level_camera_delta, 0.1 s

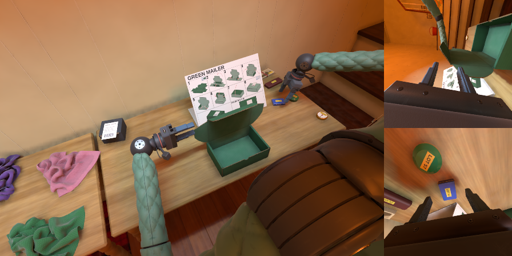R 432 821 925, -30 95 -1, 3 0 -100, 81. L -72 640 561, 93 0 38, -7 99 15, 46. Base. Camera 1659, -8 75 66, 99 11 0

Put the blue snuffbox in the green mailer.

R498509500500502500497 L500500500 B500500500
